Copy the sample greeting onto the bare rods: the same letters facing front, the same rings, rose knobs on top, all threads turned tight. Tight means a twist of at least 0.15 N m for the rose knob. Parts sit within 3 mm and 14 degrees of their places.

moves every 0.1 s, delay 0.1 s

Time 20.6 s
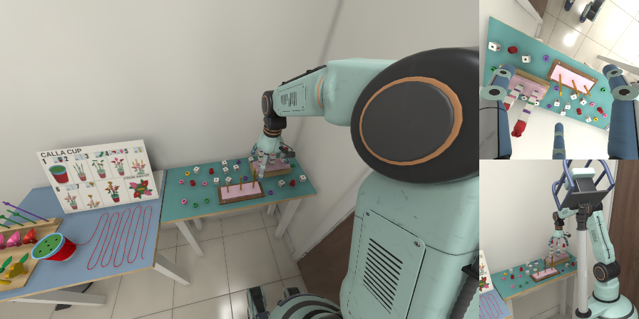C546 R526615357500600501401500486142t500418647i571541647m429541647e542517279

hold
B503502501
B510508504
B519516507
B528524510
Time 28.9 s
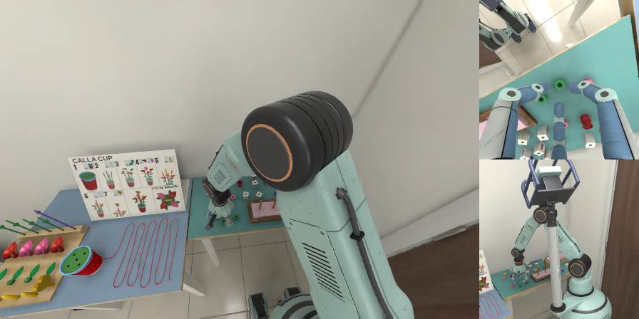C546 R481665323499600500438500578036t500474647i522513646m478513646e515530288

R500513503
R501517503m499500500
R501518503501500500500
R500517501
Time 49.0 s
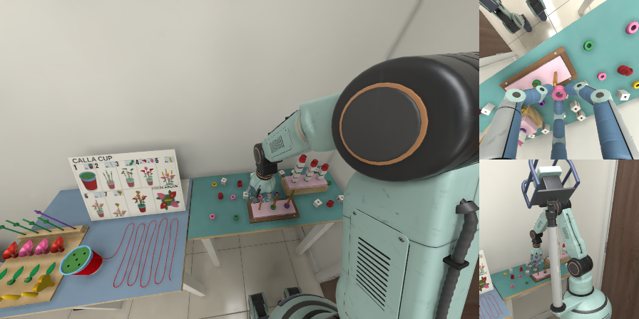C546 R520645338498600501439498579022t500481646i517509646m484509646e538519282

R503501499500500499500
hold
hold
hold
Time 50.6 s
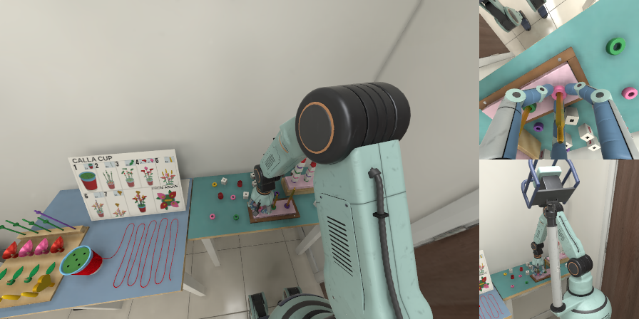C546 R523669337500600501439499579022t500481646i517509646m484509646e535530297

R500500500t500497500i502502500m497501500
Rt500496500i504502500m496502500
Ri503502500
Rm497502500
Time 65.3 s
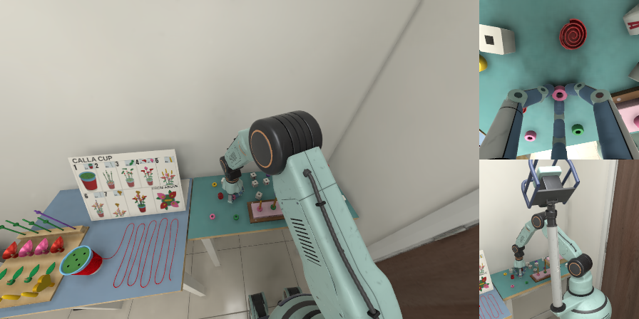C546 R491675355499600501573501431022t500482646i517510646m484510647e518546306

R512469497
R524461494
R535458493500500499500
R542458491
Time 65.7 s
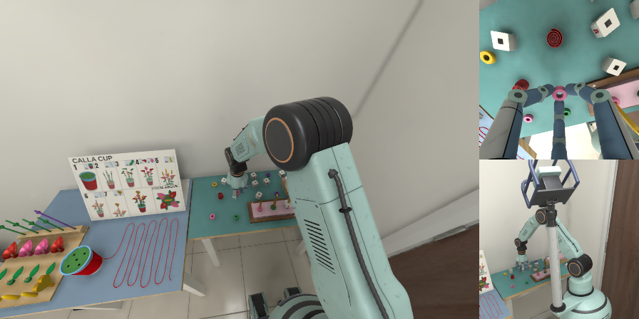C546 R498660354499600501573502431022t500482646i517510646m484510647e523537301

R546462490
R549464489
R550466489
R551468489
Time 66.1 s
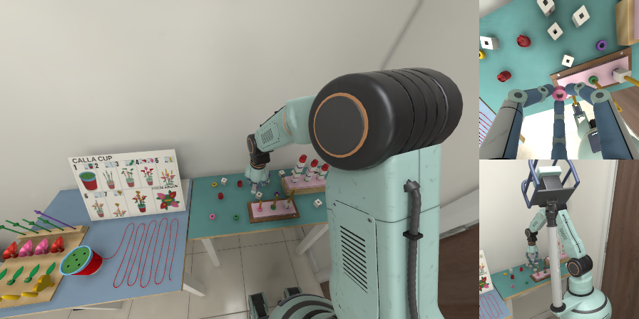C546 R519644349499600502573502431022t500482646i517510646m484510647e536524289

R553470489
R554472489
R551476489499501499500
R546481490
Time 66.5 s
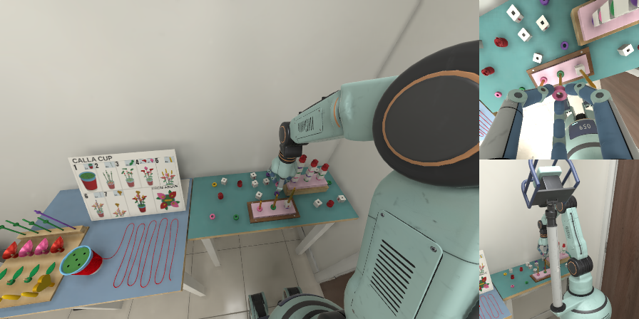C546 R541631344499600502573502431022t500482646i517510646m484510647e546515277

R534490493500500499500
R521498496
R510501499
hold
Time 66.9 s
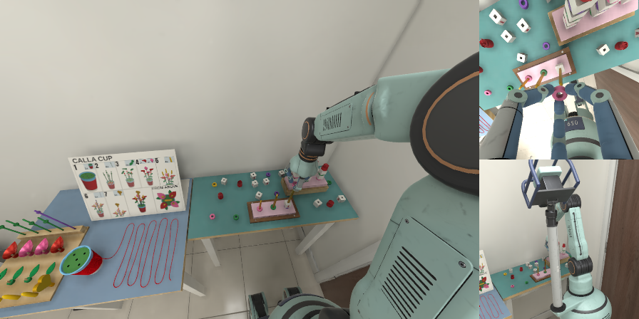C546 R554627341500600502572501431022t500482646i517510646m484510647e550513271

hold
hold
hold
R499505499499500500500i495496498m507497497
R499510498
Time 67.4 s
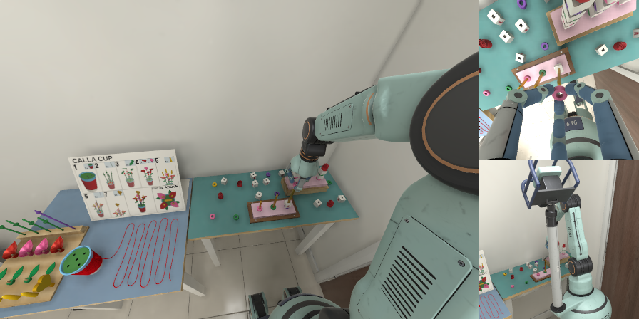C546 R555627341500600501572501431022t500482646i517510646m484510647e550513271

R500513498499500500500
R500515499
R500522500
R500530500
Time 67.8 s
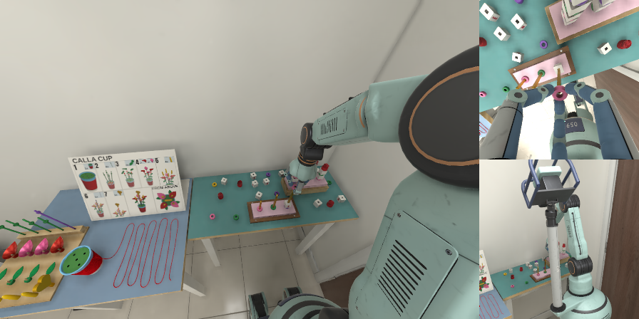C546 R555633340500600500572500431022t500482646i517509647m484510647e550514275

R500537500
R500539500
R500532500t500504498i493497497m506496497
R500523500t500503499i495498498m504497498
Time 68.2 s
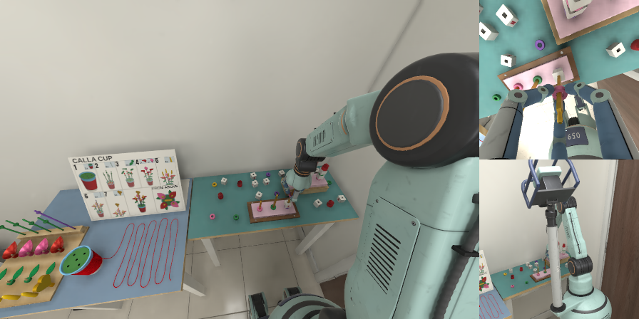C546 R555648341500600500572500431022t500482646i518509647m484510647e550520285

R500512500t500501499i498499499m502499499
Rt500499500i501500500m499501500
Rt500497500i503501500m498502500
Rt500495500i505502500m496503500
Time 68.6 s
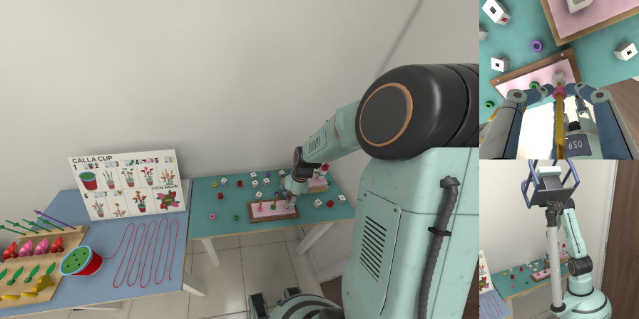C546 R555654341500600500572500431023t500481647i518510647m484510647e550522289

Rt500494500i505503500m495503500
Ri502502500m496502500
Rm498500500
hold
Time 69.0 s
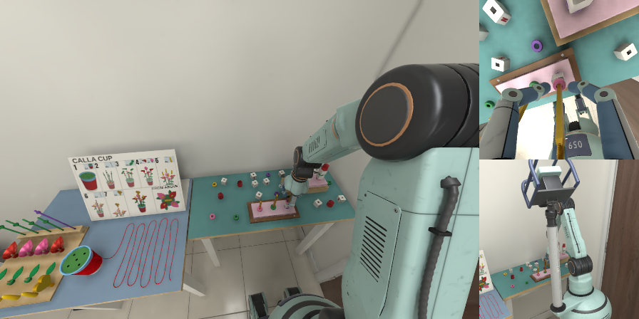C546 R555654341500600500572500431034t500475647i523512647m479513647e550522289

hold
R500491500
R500479500
R501462499
R501449500t500499500i501501500m499501500
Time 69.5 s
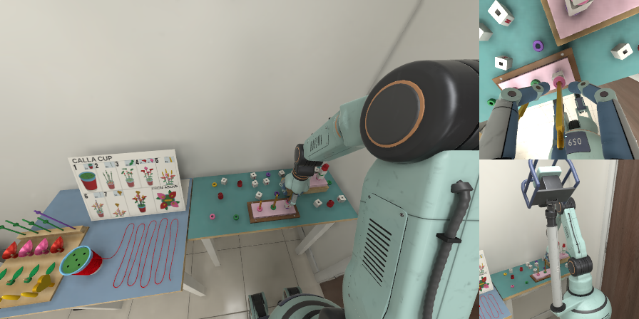C546 R555650341500600500572500431035t500475647i522513647m478513647e550520286

R501445500500498500500
R503450500500493500500t500497500i502501500m497501500
R509467501499481500500t500498500i502501500m498501500
R515485502499469500500t500497500i502501500m497501500
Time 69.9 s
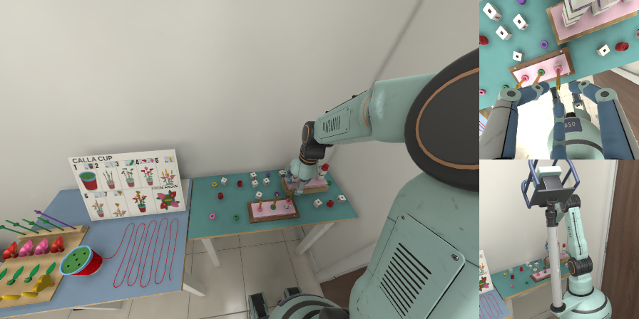C546 R555628341500600501576500435038t500473647i523513647m477513647e550513271

R520501504500460501500i502501500
R523511503500454500500t500499500
R524519503500451500500
R523522503500452500500
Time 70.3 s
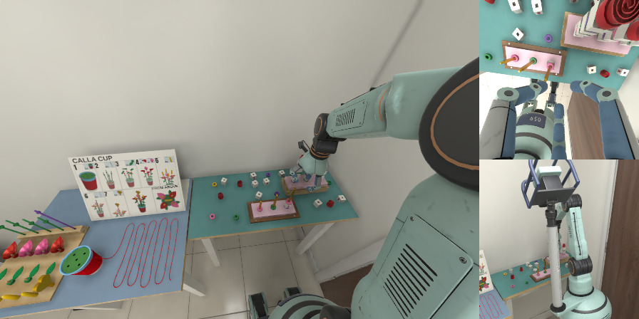C546 R563626342500600501599500486043t500471647i525515647m475514647e552513272

R523524503500452500500
R523526502500453500500
R523528503500453500500
R522528503501453499500
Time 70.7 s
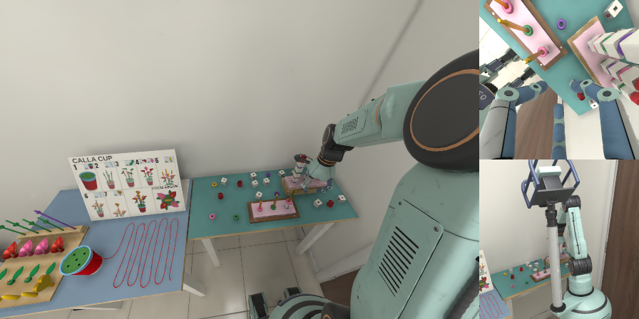C546 R574636343499600500584500554043t500471647i526515647m474514647e556517280

R522529503501454499500
R522530502500454500500
R522530503500455500500
R522531503501455500500
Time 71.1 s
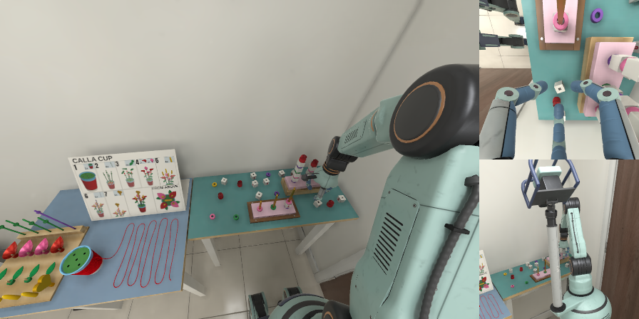C546 R583649344500600500530500595043t500471647i526515647m474514647e562523289

R520530502501457499500
R518527502500461499500
R514520502500471500500
R509514501500481500500
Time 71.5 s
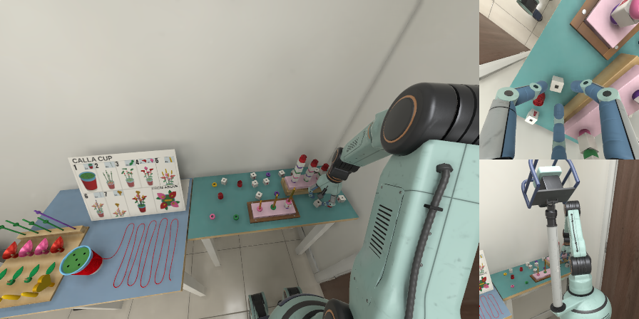C546 R592662345500600500467500594043t500471647i526515647m474514647e568531297

R504507500501490499500
R501502500
R500499500500500500500
hold
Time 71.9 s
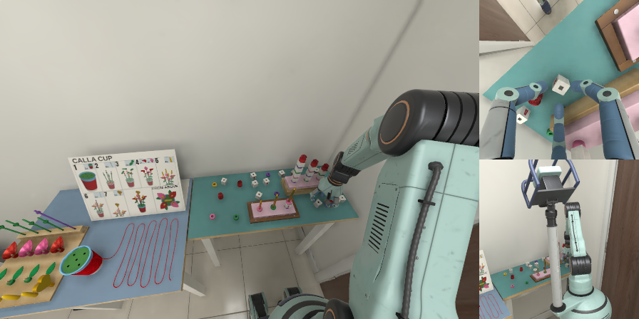C546 R595666345501600501451499587043t500471647i526515647m474514647e571533300

hold
R499507500
R498513499
R498516500
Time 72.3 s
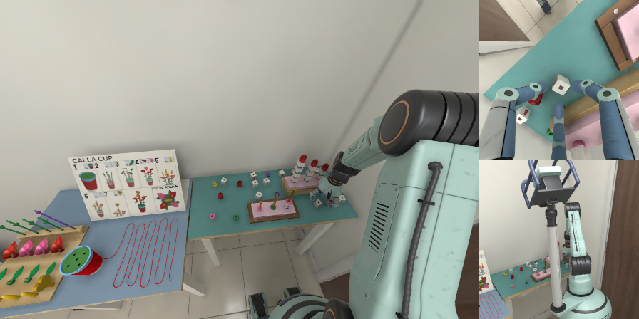C546 R595667345500600501451499587043t500471647i526515647m474514647e571534300

R499516500
R500510500
R500503500
hold
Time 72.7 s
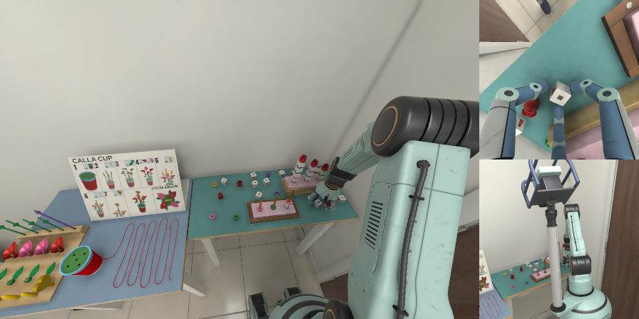C546 R594673345500600501451500587043t500471647i526515647m474514647e572538303

Rt500506500i494497500m506497500
Rt500512500i489494500m511494500
Rt500512500i489494500m511494500
Rt500510500i492495500m509495500
Rt500500498i496498497m504498497
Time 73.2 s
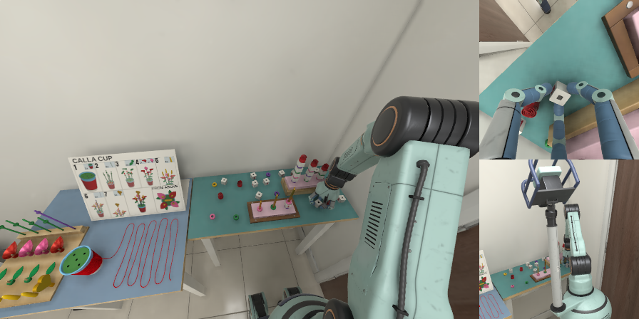C546 R594673345500600501451499587027t500481647i519511648m481510648e572538303

Rt500501497i494497495m506497495
hold
Ri494499497m506499497
hold
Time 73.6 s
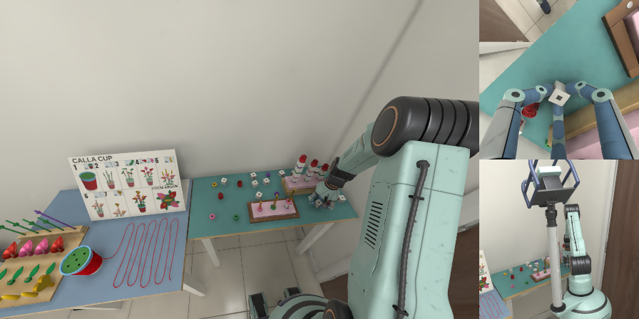C546 R594673345500600501451499587025t500481645i519509646m481509646e572538303

hold
R500493500500501500500t500501500
R498484500
R490473499500503500500
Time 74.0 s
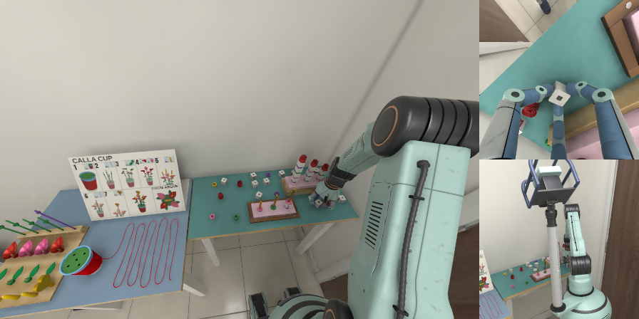C546 R594671345500600501452499587026t500481645i519510646m481510646e571537302

R480464498500505500500
R472457497499508500500
R467455496499510500500
R465454496500510501500
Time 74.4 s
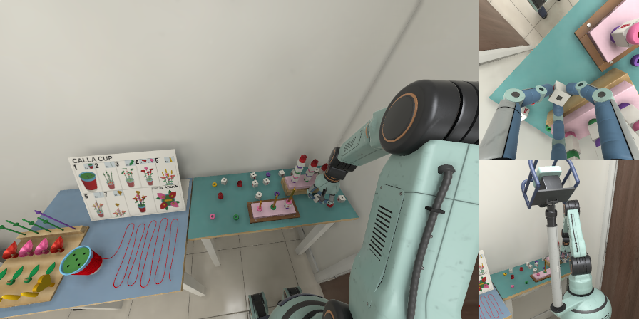C546 R586657345500600501458500591026t500481646i519510646m481510646e565527294

R463454496500510501500t500502499
R463455495499511501500
R463456496499511500500
R464458497500510500500
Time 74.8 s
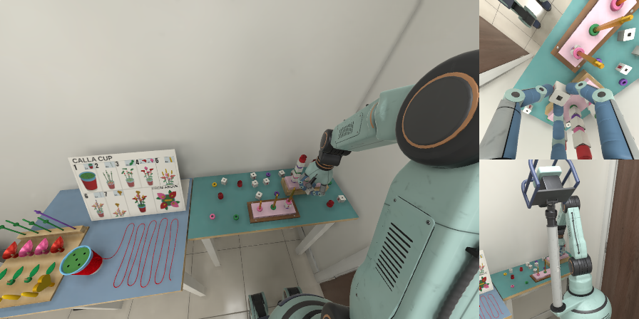C546 R570637342500600501473499596026t500481645i519510646m481510646e555517279

R467461497500509501500
R476472497499507501500
R485482498499504501500
R493492500500502501500
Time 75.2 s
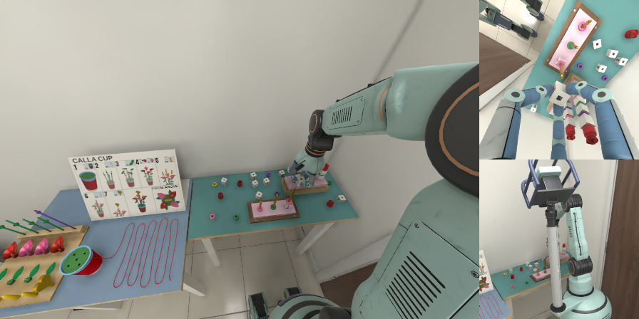C546 R557621341500600501486499599026t500481645i519510646m481510646e550512268

hold
hold
hold
hold
hold
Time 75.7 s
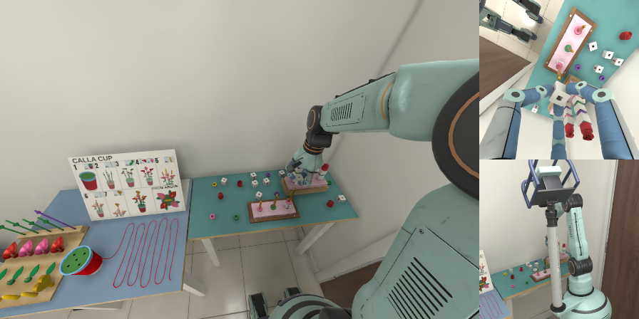C546 R555619341499600501488499599026t500481645i519510646m481510646e550511267

hold
R500509500
R500517500
R500520500
R500521500
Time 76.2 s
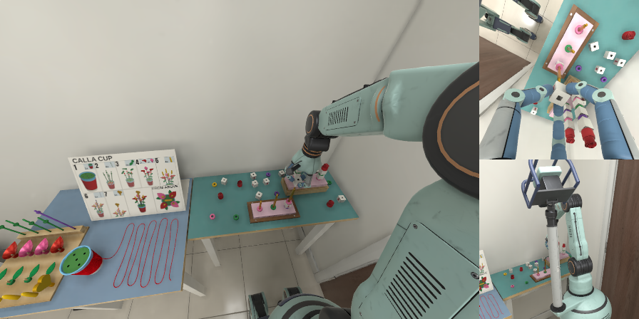C546 R555623341499600501488499599026t500481645i519510646m481510646e550512269

R500518500
R500517500
R500524499
R500534499
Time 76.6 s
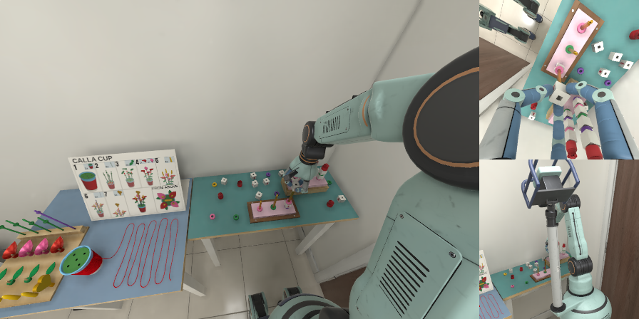C546 R555632341499600501488499599026t500481645i519510646m481510646e550514274

R500540500
R500542500
R500535500
R500525500t500501500i495499499m505499499
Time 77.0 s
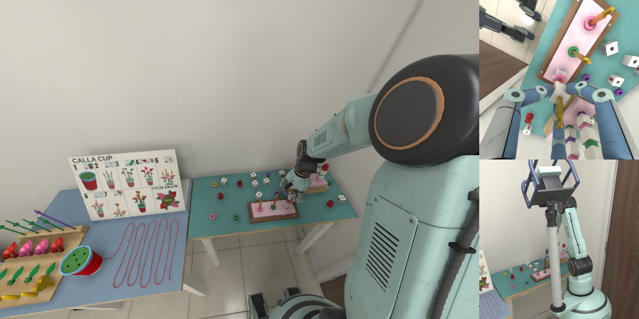C546 R555649341499600500488500599026t500481645i519510646m481510646e551519284

R500514499i498500500m502500500
Rt500499500i501501500m499501500
Rt500497500i503501500m497501500
Rt500494500i504502500m496502500
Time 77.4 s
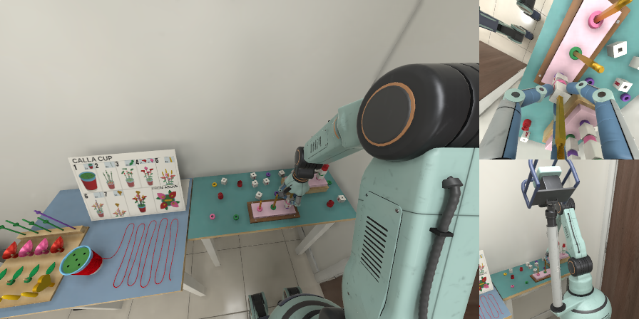C546 R555654340499600501488499599028t500480645i520511647m480510647e551522289

Rm497502500
Rt500496501i502502500m498502500
Rt500497501
Rt500497501i501501500m499502500
Ri501501500
hold
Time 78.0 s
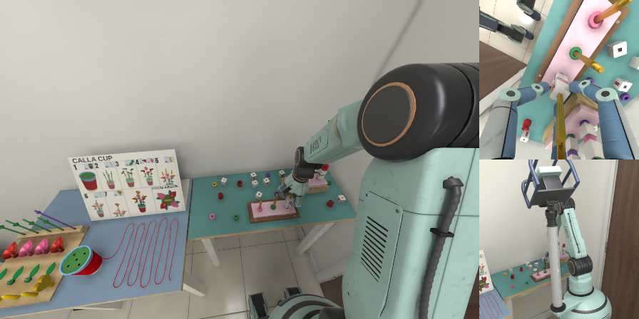C546 R555654340499600501488499599038t500474646i524513647m476513647e551522289

hold
R500491501
R500480501
R500464500
R500453500
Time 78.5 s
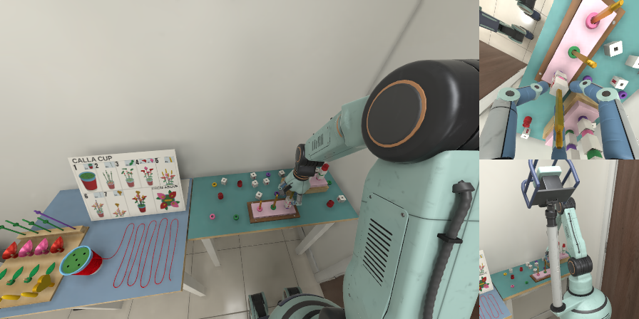C546 R555650341499600501488499599040t500472647i525514647m476514647e551520286

R500453500
R498461500t500501500i499500500m501499500
R489476498499501500500
R477487496499502500500
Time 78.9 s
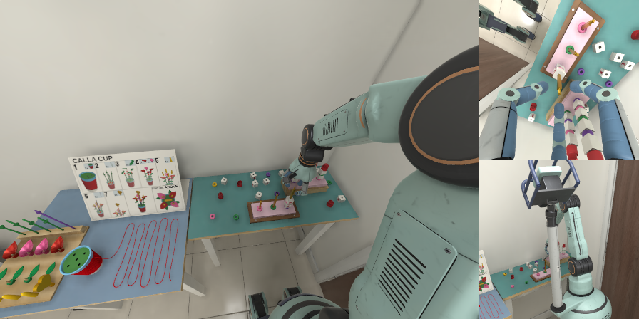C546 R555631341499600501488499599040t500472647i524514647m476514647e550514273

R461500493500504500500t500504499i495497498m505497498
R449510491500505500500t500501500i499499500m501500500
R443517490500504500500
R441523489500504500500m498501501
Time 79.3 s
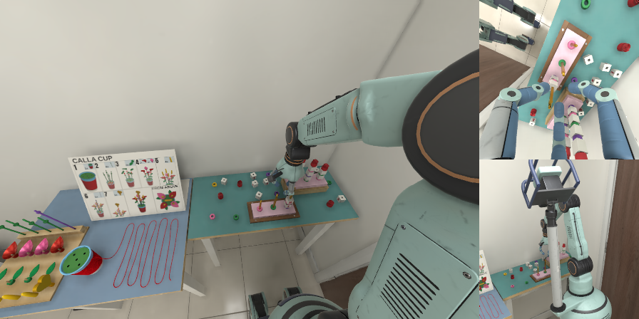C546 R542629338500600501492499600034t500475646i522513646m478512646e546513271

R444527489500505501500t500499500
R444531490500505501500
R447535490500504501500
R452539491500504501500
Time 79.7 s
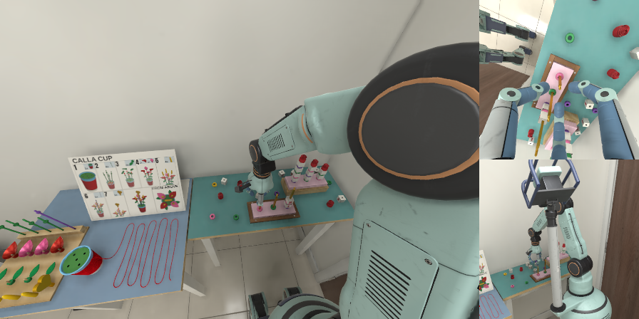C546 R518639334500600500499500600036t500474646i522513646m477513646e537517277

R460543493500504501500
R468545494
R481537496500501501500
R492526498
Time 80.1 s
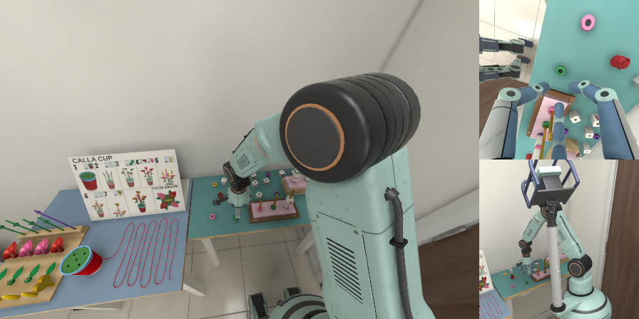C546 R497658330500600500505500600036t500474646i522513646m477513647e525526288

R498513499
R500504500
hold
hold
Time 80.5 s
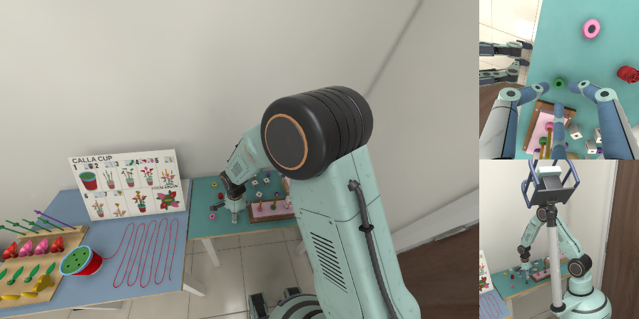C546 R495665329500600500506500600036t500474646i522513646m477513647e522530292

hold
R500509500
R501518499
R500522500
